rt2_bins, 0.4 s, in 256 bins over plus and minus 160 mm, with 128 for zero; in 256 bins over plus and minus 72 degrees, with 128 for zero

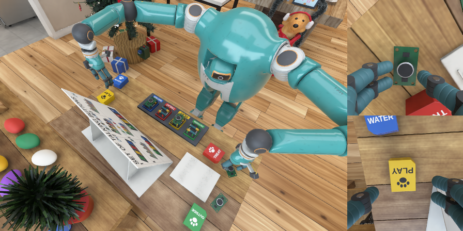R 555 -371 133, 0 1 -100, -14 99 1, 68, tips 0 -43 145, 12 42 147, -12 42 146. L 409 322 36, 1 0 -100, 85 -53 0, 31, tips 0 25 145, 12 -24 147, -12 -24 146. Base. Camera 757 289 711, -43 -39 -82, -70 71 4

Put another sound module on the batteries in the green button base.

0 128 128 128 128 128 128 110 128 128 128 128 128 128 128 128 128 128 127 115 128 128 128 209 128 124 128 128 132 128 128 131 128 128 128 128
